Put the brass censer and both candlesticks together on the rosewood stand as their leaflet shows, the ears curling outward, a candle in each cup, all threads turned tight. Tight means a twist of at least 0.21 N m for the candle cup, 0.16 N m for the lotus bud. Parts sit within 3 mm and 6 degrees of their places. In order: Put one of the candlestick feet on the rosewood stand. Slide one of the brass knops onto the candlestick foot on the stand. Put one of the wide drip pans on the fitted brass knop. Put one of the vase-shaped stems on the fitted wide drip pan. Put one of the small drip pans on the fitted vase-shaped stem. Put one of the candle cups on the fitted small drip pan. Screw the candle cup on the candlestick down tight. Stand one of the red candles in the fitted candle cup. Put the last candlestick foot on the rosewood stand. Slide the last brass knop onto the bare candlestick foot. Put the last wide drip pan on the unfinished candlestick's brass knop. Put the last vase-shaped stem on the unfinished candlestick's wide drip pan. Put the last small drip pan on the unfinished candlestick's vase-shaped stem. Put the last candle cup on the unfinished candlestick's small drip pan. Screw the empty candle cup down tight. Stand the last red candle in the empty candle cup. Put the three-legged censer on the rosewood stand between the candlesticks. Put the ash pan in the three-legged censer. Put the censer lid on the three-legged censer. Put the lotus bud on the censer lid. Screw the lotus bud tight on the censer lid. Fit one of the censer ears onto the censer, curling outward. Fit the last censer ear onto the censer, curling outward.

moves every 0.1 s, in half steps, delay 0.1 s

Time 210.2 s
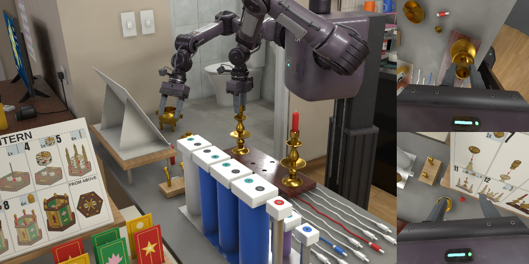C523 R466631600471587460419500558068e532557686 L536631603500600500576500565028e547519540

L502500498500608500500e498502502
L502500498498608500500e500502504
L502500498498608500500e500502504
L502500498500608500500e498504502
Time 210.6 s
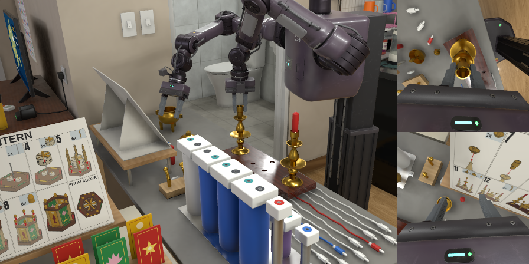C523 R466631600471587460419500558068e532557686 L536631603500600500599500488028e547519540

L502500498500608500500e500502504
L502500498498608500500e500500504
L502500498500608500500e498502504
L502500498500608500510e498502502
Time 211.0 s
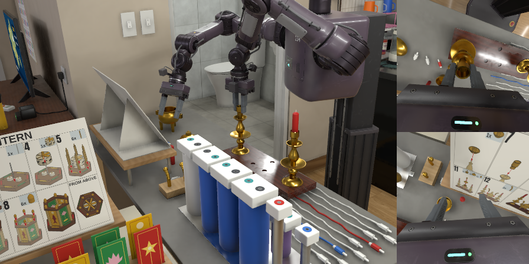C523 R466631600471587460419500558068e532557686 L536631603500600500559500419028e547519540

L504500498500608502500e498504502
L502500498500600502500e500502502
L502500498500562500500
L502500498500522500500
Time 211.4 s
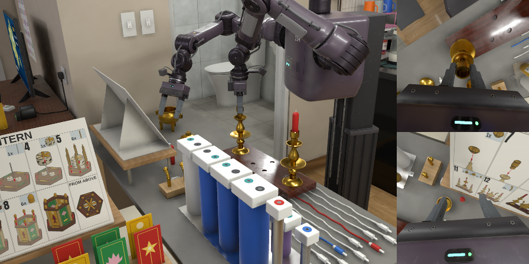C523 R466631600471587460419500558068e532557686 L536631603500600500488500401036e547519540

L504498500500504502500
hold
hold
hold
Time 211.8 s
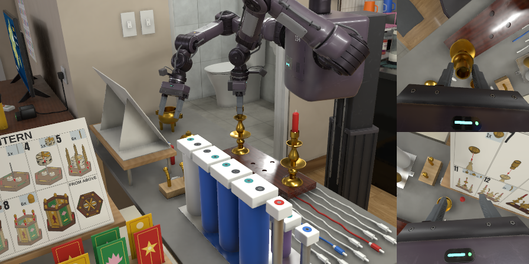C523 R466631600471587460419500558068e532557686 L536631603500600500483500401038e547518540

L502498498500454500500
L502496498500408500500
L502496498500394500500
L502498498500392500500
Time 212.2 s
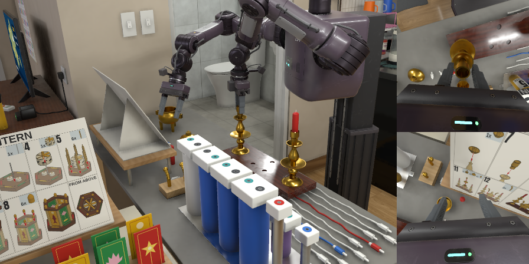C523 R466631600471587460419500558068e532557686 L536630603500600500527500404038e545521539

L502500500500392500500
L502500500500392500500
L504498498500392502500
L504498498500392502500
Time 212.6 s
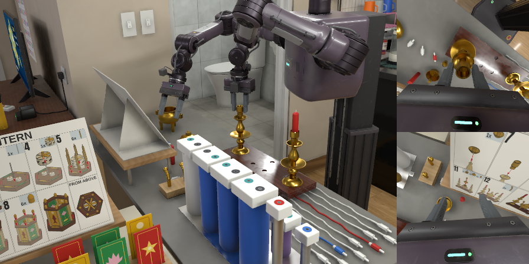C523 R466631600471587460419500558068e532557686 L536631603500600500589500454038e540528536

L504500498500392500500
L502500498500392500500
L502498498500394500500e492518497
L502498500500394500500e498506500
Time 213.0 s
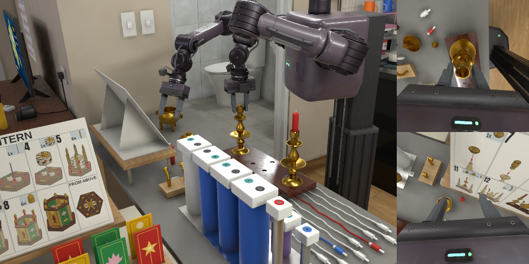C523 R466631600471587460419500558068e532557686 L536631603500600500594500534038e537535534

L504500500500392502500e500500502
L504500498500392500500e500502502
L502498498500392500500e500500502
L502498498500392500500e500502502
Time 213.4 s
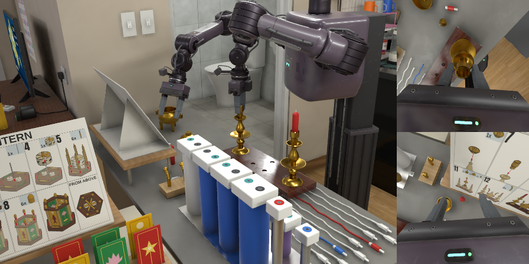C523 R466631600471587460419500558068e532557686 L536631603500600500539500592038e537536534

L502498498500392500500e500500502
L504500498500392500500e498504498
L504500498500392500500e496510498
L504498498500392500500e500502502
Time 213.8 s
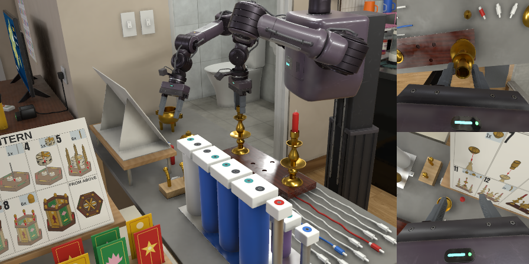C523 R466631600471587460419500558068e532557686 L536631603500600500459500591038e536536533

L502498498500392500500e500500502
L502500500500392500500e500500504
L502500500500392500500e498506502
L502498498500394500500e500500502
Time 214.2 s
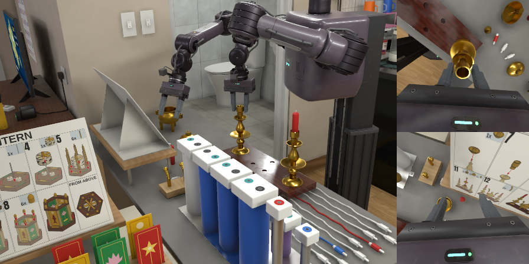C523 R466631600471587460419500558068e532557686 L536631603500600500405500532038e536536533

L502498498500392500500e500500500
L504498498500392500462e502498502
L504500498500392500500
L502498498500400500500e492522499
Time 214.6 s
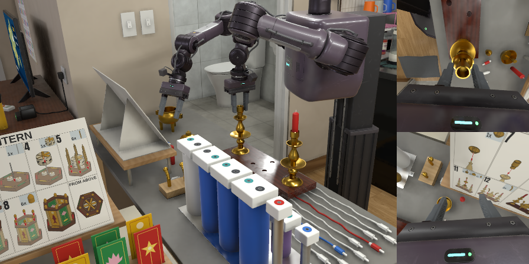C523 R466631600471587460419500558068e532557686 L536630603500600500412500452038e536536533

L502498498500438500500
L502500498500486500500
L502500498500542500500
L502500498500586500500e508478505
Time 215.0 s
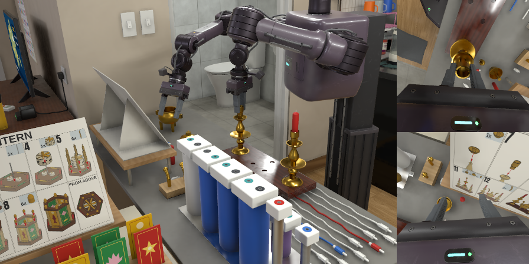C523 R466631600471587460419500558068e532557686 L536630603500600500431500427028e535539533

L504502498500606500500
L504502498500608500500e515468511
L502502498500608500500
L502502498500608500500
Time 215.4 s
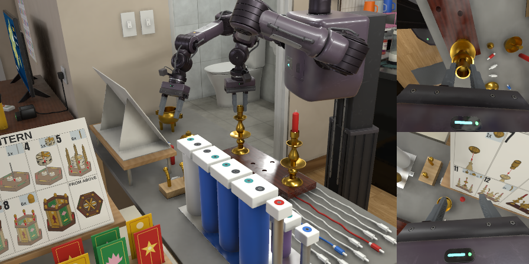C523 R466631600471587460419500558068e532557686 L536630603500600500400500497028e538533534

L502502498500608500500
L502502498500608500500e519468515
L502502498500608500500
L502502498500608500500
